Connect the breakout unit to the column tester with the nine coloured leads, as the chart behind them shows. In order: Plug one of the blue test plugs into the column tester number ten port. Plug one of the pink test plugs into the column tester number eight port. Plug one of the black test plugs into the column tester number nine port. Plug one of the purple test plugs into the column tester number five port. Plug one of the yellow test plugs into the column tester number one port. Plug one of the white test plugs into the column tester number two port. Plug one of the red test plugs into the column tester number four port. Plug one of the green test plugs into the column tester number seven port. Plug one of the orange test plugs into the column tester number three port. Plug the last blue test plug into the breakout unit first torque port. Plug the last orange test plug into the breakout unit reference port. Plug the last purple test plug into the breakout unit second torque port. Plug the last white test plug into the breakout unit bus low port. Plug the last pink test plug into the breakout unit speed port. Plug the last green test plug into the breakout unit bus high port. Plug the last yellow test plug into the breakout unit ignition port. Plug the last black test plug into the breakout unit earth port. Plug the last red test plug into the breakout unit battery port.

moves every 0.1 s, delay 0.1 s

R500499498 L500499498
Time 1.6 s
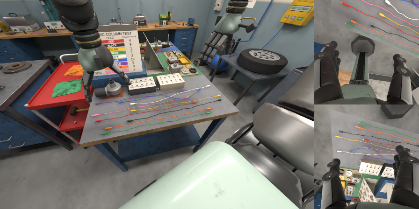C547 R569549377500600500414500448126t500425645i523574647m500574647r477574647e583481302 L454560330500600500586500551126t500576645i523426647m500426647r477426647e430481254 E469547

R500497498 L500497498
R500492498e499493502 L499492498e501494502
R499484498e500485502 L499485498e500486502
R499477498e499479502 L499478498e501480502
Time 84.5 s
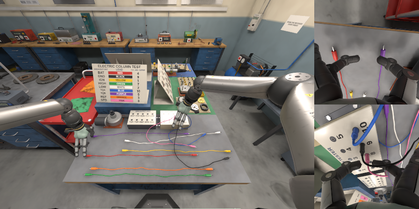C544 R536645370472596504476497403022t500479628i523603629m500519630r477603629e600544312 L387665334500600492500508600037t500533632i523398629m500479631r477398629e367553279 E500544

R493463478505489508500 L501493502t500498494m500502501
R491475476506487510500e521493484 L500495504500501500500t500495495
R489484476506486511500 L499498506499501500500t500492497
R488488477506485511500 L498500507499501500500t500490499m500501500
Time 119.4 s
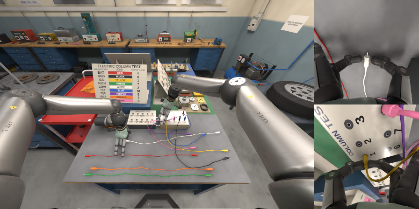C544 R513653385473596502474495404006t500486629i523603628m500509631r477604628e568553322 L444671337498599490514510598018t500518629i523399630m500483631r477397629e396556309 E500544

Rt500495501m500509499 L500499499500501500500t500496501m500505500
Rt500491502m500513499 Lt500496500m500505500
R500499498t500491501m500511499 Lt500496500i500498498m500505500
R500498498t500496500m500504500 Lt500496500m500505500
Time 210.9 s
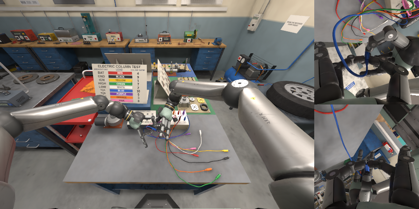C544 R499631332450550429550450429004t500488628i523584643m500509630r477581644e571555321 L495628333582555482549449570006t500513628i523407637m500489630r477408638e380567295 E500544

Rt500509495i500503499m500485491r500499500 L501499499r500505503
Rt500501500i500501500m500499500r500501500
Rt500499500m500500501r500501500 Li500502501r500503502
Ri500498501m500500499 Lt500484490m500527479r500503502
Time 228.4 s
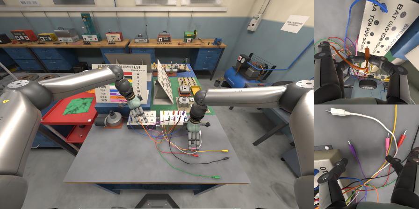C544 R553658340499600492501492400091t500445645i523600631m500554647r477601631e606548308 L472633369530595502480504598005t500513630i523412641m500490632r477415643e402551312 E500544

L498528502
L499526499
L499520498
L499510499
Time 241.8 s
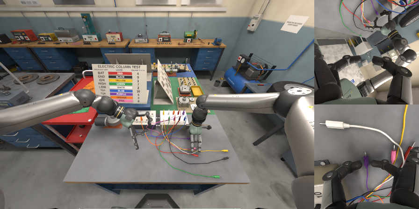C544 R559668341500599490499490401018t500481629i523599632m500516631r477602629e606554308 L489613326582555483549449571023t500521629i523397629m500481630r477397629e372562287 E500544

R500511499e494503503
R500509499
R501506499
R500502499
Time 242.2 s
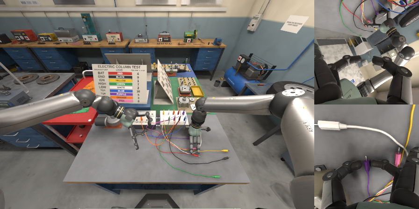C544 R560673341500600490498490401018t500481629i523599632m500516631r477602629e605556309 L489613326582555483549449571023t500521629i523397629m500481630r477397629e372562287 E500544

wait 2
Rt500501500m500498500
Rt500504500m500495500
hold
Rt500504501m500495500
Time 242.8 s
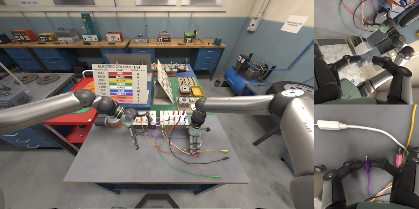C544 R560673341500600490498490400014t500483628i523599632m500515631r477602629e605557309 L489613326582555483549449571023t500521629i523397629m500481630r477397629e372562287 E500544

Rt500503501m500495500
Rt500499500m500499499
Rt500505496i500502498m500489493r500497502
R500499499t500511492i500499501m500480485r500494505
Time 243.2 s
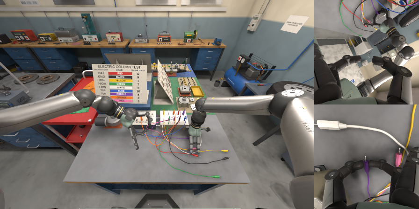C544 R560673341500600490498490400008t500485629i523599632m500511631r477602629e605557309 L489613326582555483549449571023t500521629i523397629m500481630r477397629e372562287 E500544

R500493499499500501500t500516489i500496503m500475480r500494505
R500484499498500502500i500495504m500477483r500494505
R501470499497499503500t500516490i500494504m500476482r500494505
R499459499496498505500i500494504m500475482r500493505
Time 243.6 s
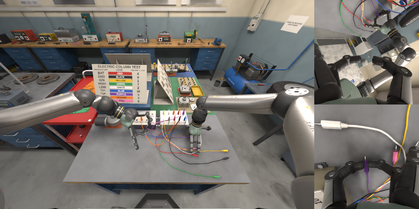C544 R559668341498599488498488401004t500487627i523594636m500509629r477595635e606555308 L489613326582555483549449571023t500521629i523397629m500481630r477397629e372562287 E500544

R489455498494497508500i500495503r500493504
R479458496491496510500i500494504r500493504
R470470495489495512500i500494504r500493504
R463478495488495513500i500495503r500493504
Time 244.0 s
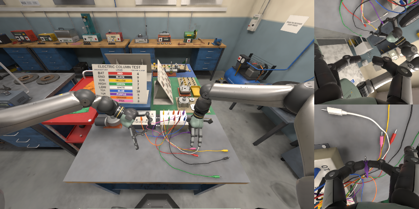C544 R553651340487597478505478402004t500487627i523587641m500509630r477587641e608548307 L489613326582555483549449571023t500521629i523397629m500481630r477397629e372562288 E500544

R460485494488495514500
R459486493488495514500r500495502
R461487493489495513500e475504514
R460487493489495514500
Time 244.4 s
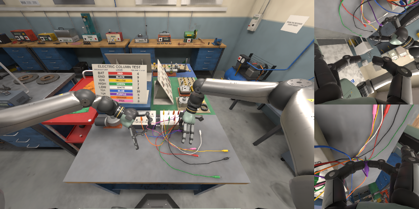C544 R536644337470587460518464409004t500487627i523583643m500509630r477580644e601549311 L489613326582555483549449571023t500521629i523397629m500481630r477397629e372562287 E500544

R460487493489495514500i500499500r500499501
R459487493488495514500
R459487493488495514500i500498501
R460487493489495513500i500497501r500499500 L501500499
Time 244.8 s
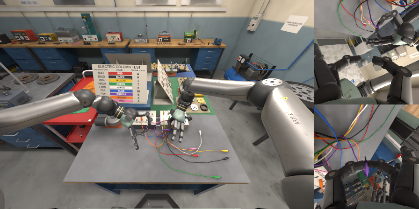C544 R518638335458571444533454418004t500487627i523582643m500509630r477579645e589552317 L489613326582555483549449571023t500521629i523397629m500481630r477397629e372562287 E500544

R461488492490495513500 L503505501
R465489493490496512500 L506510504
R475492495493497509500i500498501 L509517508
R484494496495498506500 L512523510
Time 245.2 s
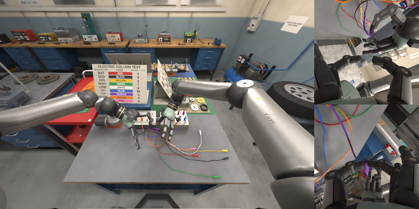C544 R502633333451553431547450428004t500487627i523579644m500509630r477577645e574555321 L490616328582555483549449571023t500521629i523397629m500481630r477397629e374563289 E500544

L512524510
L511523509
L509518507
L506512505
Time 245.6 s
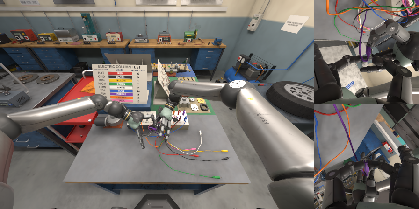C544 R499632332450550429550449430004t500487627i523578645m500509630r477578645e569556321 L495627332582555482549450571023t500521629i523397629m500481630r477397629e379568294 E500544

R500499498 L503506502
hold
hold
hold
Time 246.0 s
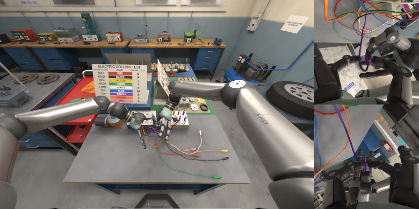C544 R499632332450550429550449430004t500487627i523578645m500509630r477578645e569556321 L496629333582555483549449571023t500521629i523397629m500481630r477397629e381569295 E500544

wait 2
R501500497
R502500496
hold
R501499498
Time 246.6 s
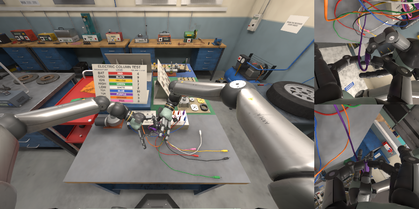C544 R499632332450550429550449430004t500487627i523578645m500509630r477578645e570556321 L496629333582555483549449571023t500521629i523397629m500481630r477397629e381569295 E500544

hold
hold
L501498498t500497500m500503500
Lt500495500m500504500
Lm500504500
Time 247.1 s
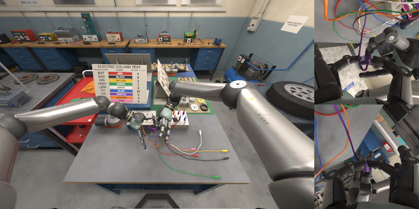C544 R499632332450550429550449430004t500487627i523578645m500509630r477578645e570556321 L496629333582555483549449571022t500521629i523397629m500481630r477397629e381569295 E500544

L501499499t500496500m500504500
Lt500497500m500504500
Lt500497500m500504500
Lt500496500m500505500
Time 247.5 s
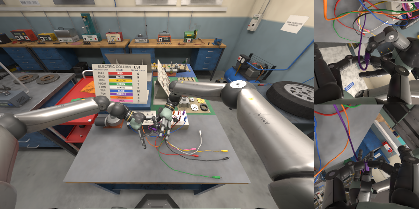C544 R499632332450550429550449430004t500487627i523578645m500509630r477578645e570556321 L496629333582555483549449571012t500516629i523397629m500486630r477397629e381569295 E500544

Lt500502500m500505500
Lt500495496i500503502m500509494r500503502
Lt500488492i500506505m500518487r500505505
Lt500482488i500506505m500524480r500506505
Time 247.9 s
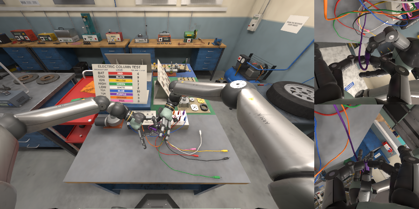C544 R499632332450550429550449430004t500487627i523578645m500509630r477578645e570556321 L496629333582555483549450571008t500515629i523398630m500490630r477398630e381569295 E500544

Lt500484489i500506505r500506505
Lt500483489i500506505m500526481r500506505
Li500507505r500507505
Rt500512493m500480487 Li500507504r500507505
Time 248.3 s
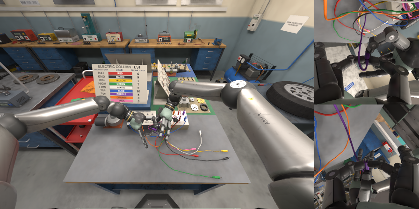C544 R499632332450550429550449430004t500487627i523578645m500509630r477578645e570556321 L496629333582555483549450571006t500514628i523405636m500490630r477405635e381569295 E500544

Rt500504498m500492497 Li500507504m500526480
Rt500499500m500499500 Li500507504r500505503
Rm500500499 Li500507504
Rt500499499m500500499 Li500507504r500503502
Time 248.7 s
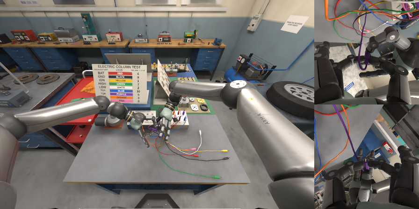C544 R499632332450550429550450430006t500486628i523578645m500510631r477578645e570556321 L496629333582555482549450571006t500513628i523414641m500489630r477412640e381569295 E500544

Rm500500499 Lr500504502
R502500498t500497500m500502500
R507502501t500495500i500508496m500507500r500508496
R515504505t500494501i500514492m500508500r500516491 Li500501500m500526479r500502501
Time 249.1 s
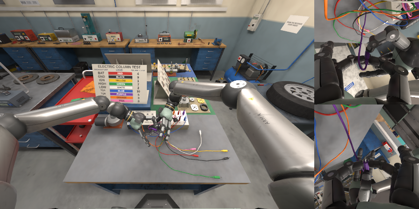C544 R499632332450550429550449430009t500485627i523578645m500511630r477578645e570556321 L496629333582555483549449571006t500513628i523420645m500490630r477417643e381569295 E500544

R525506509502498500500t500497501i500514492m500505500r500517490 L499499501499498501500
R533507512505495499500t500500501i500513491m500501500r500515490 L496499504498496503500
R535506510509491499500i500511492m500499501r500510493 L490500509496492506500i500501500r500502501
R533505507512488498500i500509493r500507495 L486500514495489509500
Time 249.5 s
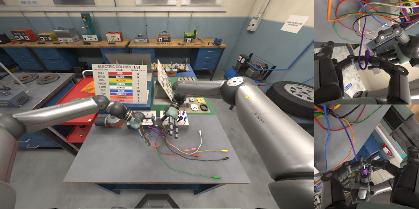C544 R511635337454554429553453430019t500480628i523594636m500517630r477597634e568553322 L494629335581557485547453574006t500513628i523421645m500490630r477419644e380569295 E500544

R531504505513487498500i500506495r500504497 L484500516494487510500
R531504504514487498500i500504497 L484499517493486510500
R531504504514487497500 L484499518493486511500t500482488m500527479r500501500
R532504505513487497500 L484500518493486511500
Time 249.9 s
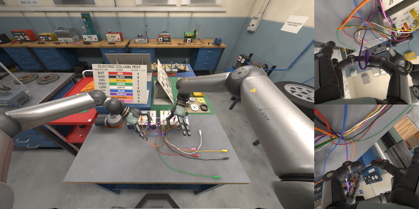C544 R525638340469568434566465433018t500481629i523603629m500517631r477602630e569543321 L487629343574567494537467587006t500513628i523423645m500490630r477420645e380566295 E500544

R532505505513486498500e503488498 L484500518493486511500e506487508
R531505505514486498500e510494498 L484500518493486511500r500502500
R531504505514486497500e515495497 L484499519493486512500
R532505504514486497500e518496496 L484500519493486512500
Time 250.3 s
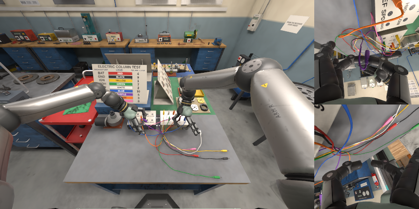C544 R537640342482580443576474440018t500481629i523603629m500517631r477602630e573537320 L480630350564577500524479595006t500513629i523423645m500489631r477421645e381561297 E500544

R532505504514486498500e521498495 L484500518493486511500
R532504504514487498500e524496493 L484500518493486511500
R532504504514487498500e525498492 L483500519493486511500
R531504504513486497500e525499491 L484500518493486511500
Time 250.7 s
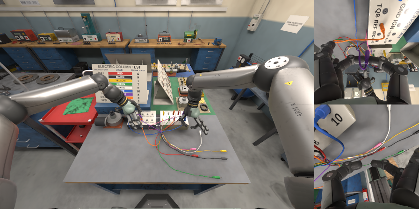C544 R552643346496592460587484454018t500481629i523603629m500517631r477602629e584535317 L471630360549587504503494600006t500513629i523423645m500489631r477423645e385557302 E500544

R531505504513486497500e527502490 L484500518493486511500
R532506505514486498500e529503488 L483502519493486511500
R532507505514487498500e531506486 L485508517494487510500
R530509505513487498500e528507486 L489516512496490508500
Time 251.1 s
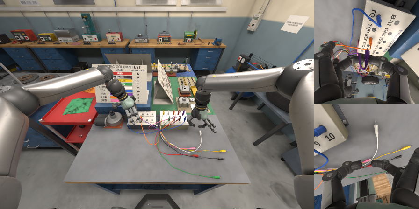C544 R566646349505598480595489471018t500481629i523603629m500517631r477602629e597535311 L463632368534594503482504598006t500513629i523423645m500489631r477423645e393552307 E500544

R527516507512488498500e525515488 L493523507498494505500
R522524508510491498500e519523492 L497529502499498503500
R513533510507494499500e509532499 L499527500
R504537510e497531506 L500518500
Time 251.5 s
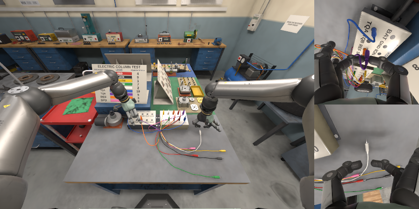C544 R577655353510599497598490484018t500481629i523603629m500517631r477602629e608541306 L461642371527596502475506597006t500513629i523423645m500489631r477423645e399555311 E500544

R501530507 L499509499
R499519505
R499509502 L499499498
hold
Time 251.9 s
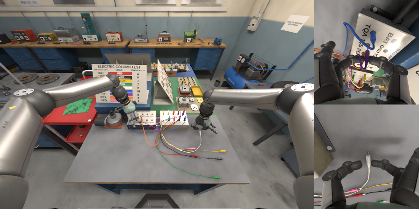C544 R578667356510599498598490485018t500481629i523603629m500517631r477602629e606551308 L461646371527596502475505597006t500513629i523423645m500489631r477423645e400558311 E500544

hold
hold
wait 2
R499498499 L499499498
R498498500 L498499498
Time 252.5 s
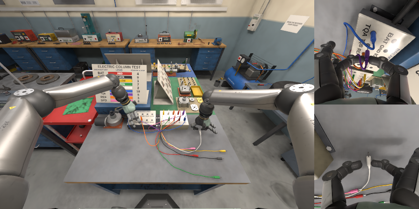C544 R578667356510599498598490485018t500481629i523603629m500517631r477602629e606551308 L461646371527596502475505597006t500513629i523422645m500489631r477423645e400558311 E500544

hold
hold
hold
hold
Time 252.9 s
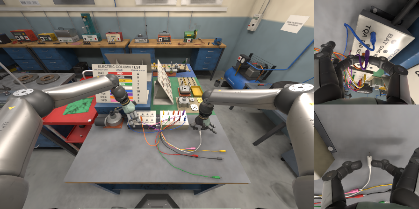C544 R577667356510599498598490485018t500481629i523603629m500517631r477602629e606551308 L460646371527596502475505597006t500513629i523422645m500489631r477423645e399558311 E500544

R502500497 L501501499
R504501496 L501503499
R505501496 L500504498500499500500
R505501497 L500503499
R504502497 L500502499
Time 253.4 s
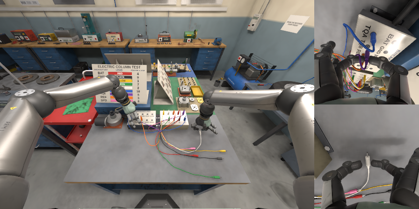C544 R579667356510600498598490485018t500481629i523603629m500517631r477602629e607551308 L461648371527596502474505596006t500513629i523422645m500489631r477423645e400559311 E500544

R502503498 L500502499
R500504499 L500502499
R499505499 L500502499
R500505498500500499500
